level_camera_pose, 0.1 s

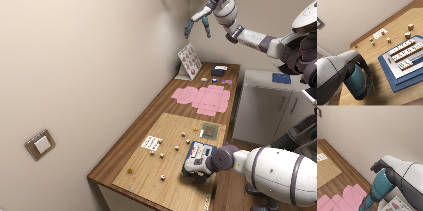R 239 269 1203, 0 100 0, -98 0 18, 119, tips 21 -14 152, 30 130 154, 6 130 155. L 109 754 479, -1 100 0, 94 0 -35, 3, tips 24 -40 133, 27 -73 135, 9 -54 92. Base. Camera 1644, -5 56 83, 100 8 0
R560567551500600500402500518119t500500500i500500500m500500500 L527688370499600500594500465003t500500500i500500500m500500500 B500500500

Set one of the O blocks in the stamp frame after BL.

L527687370499600500594500465000t501492498i501507498m500500496
